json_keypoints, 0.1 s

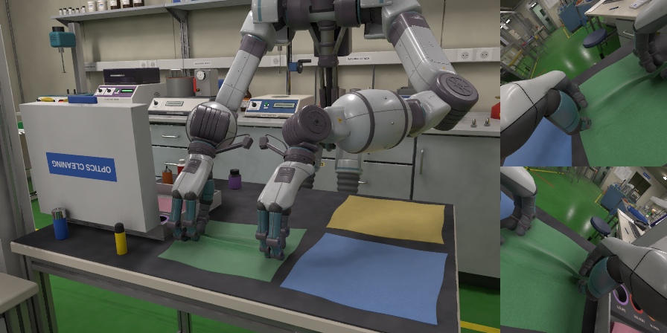R 804 -81 19, 1 0 -100, 100 -1 1, 14, tips 23 45 150, 30 76 152, 6 83 153. L 809 113 20, 0 -1 -100, -100 1 0, 25, tips 22 -37 153, 30 -82 154, 6 -83 154. Base. Camera 1510 387 377, -88 -41 -25, -42 91 -3
{"right": {"points": [803.0, -80.6, 139.4, 786.5, -80.9, 19.3, 820.8, -81.2, 19.5], "thumb": [22.8, 45.0, 150.4], "index": [29.9, 76.3, 152.5], "middle": [5.9, 83.1, 153.2]}, "left": {"points": [808.7, 114.3, 140.4, 785.9, 113.7, 20.4, 831.4, 113.1, 20.4], "thumb": [21.5, -36.9, 152.8], "index": [29.7, -82.3, 154.4], "middle": [5.6, -83.2, 154.3]}, "base": [0.0, 0.0, 0.000]}

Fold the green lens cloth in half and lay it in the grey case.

{"right": {"points": [803.2, -80.6, 137.7, 784.1, -80.9, 17.6, 823.1, -81.3, 17.8], "thumb": [21.4, 39.8, 152.5], "index": [29.9, 77.7, 154.1], "middle": [5.9, 82.4, 153.3]}, "left": {"points": [808.5, 114.4, 137.3, 780.7, 114.0, 17.4, 835.3, 113.3, 17.2], "thumb": [20.7, -28.7, 153.9], "index": [29.8, -84.1, 154.9], "middle": [5.6, -83.7, 154.6]}, "base": [0.1, 0.0, 0.000]}
